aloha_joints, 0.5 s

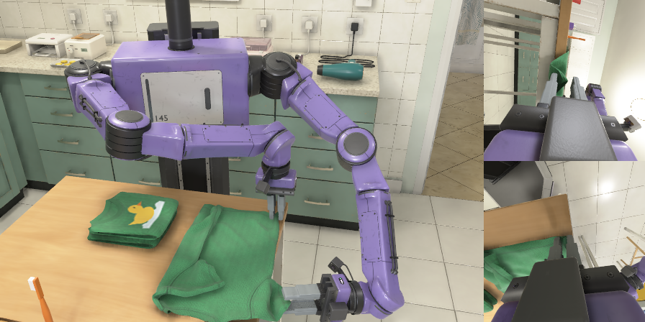R joints 84 -23 78 82 -67 -93 -29, 269 224 817, 1 4 -100, 30 95 4, 13. L joints 62 40 70 46 56 -105 -10, 545 209 796, 8 -99 11, -1 11 99, 29. Torso joints 703. Base. Camera 1202 82 1504, -87 5 -49, 7 100 -2
[1.079, 0.696, 1.216, 0.801, 0.984, -1.838, -0.181, 0.31, 1.468, -0.393, 1.367, 1.425, -1.172, -1.630, -0.512, 0.13, 0.703, 0.000, 0.000, 0.000]

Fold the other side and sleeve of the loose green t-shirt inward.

[1.037, 0.641, 1.229, 0.711, 1.007, -1.882, -0.166, 0.00, 1.478, -0.367, 1.362, 1.470, -1.175, -1.622, -0.498, 0.00, 0.703, 0.000, 0.000, 0.000]
